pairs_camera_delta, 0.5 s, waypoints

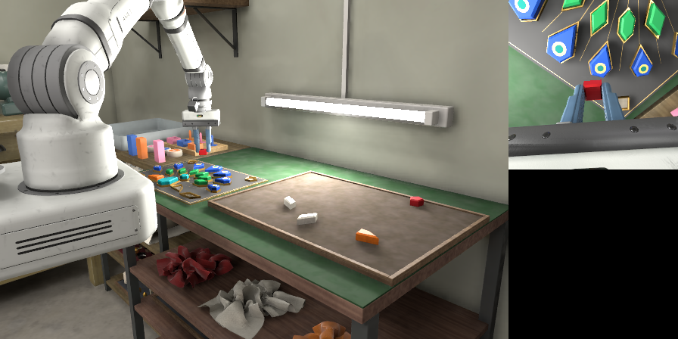R -162 -67 1324, 2 96 26, -100 1 6, 23. Base. Camera 355, -3 -96 -27

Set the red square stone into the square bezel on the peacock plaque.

position x=-45 y=+4 z=+64 rotation rx=+0.4 ry=-0.4 rz=-0.4 grip=-10 | base forward=+0 left=+0 turn_left=+0.0
